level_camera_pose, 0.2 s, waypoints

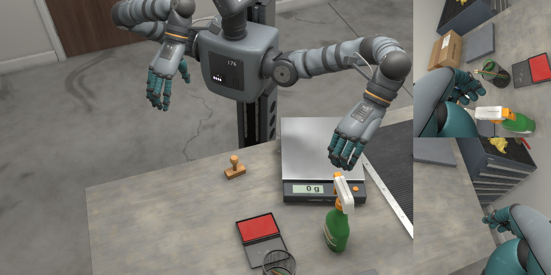R -150 775 909, 0 100 0, -51 0 -86, 96, tips 15 -12 123, 21 106 124, 4 106 125, -13 107 122, -28 104 102. L 256 809 698, 2 100 -6, 79 2 61, 62, tips 15 -8 124, 21 -85 126, 4 -85 125, -12 -85 122, -27 -91 109. Camera 1103, -6 72 69, 100 9 0
R463694477500600500449500414096t500500500i500500500m500500500r500500500l500500500 L564702425502600494579502561062t500500500i500500500m500500500r500500500l500500500

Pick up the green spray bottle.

L563703419503600491590502544057i500503500m500502500r500503500l500504501
